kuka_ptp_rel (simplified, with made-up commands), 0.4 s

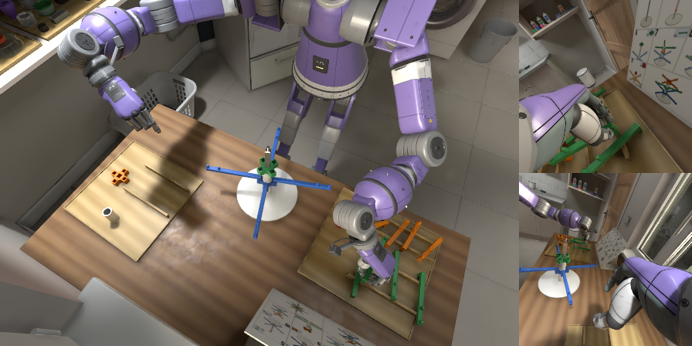R joints 96 58 -58 70 117 -88 -45, 515 -296 317, -17 20 -96, 46 88 10, 29, tips 15 16 124, 15 77 126, 7 43 74, -10 40 66. L joints 62 36 -41 80 12 -101 103, 559 365 91, 10 2 -100, -13 -99 -3, 7, tips 15 -37 124, 24 -59 125, 5 -59 125, -10 -42 56. Torso joints 479. Base. Camera 841 196 918, -45 -24 -86, -46 89 -1

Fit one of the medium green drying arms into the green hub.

R: PTP_REL {A1 0.03, A2 -0.08, A3 -0.02, A4 -0.06, A5 -0.04, A6 0.00, A7 0.02}
R: GRIP(28.4)
L: PTP_REL {A1 -2.35, A2 0.56, A3 -1.78, A4 19.00, A5 1.26, A6 -10.42, A7 -0.15}
L: GRIP(0.0)
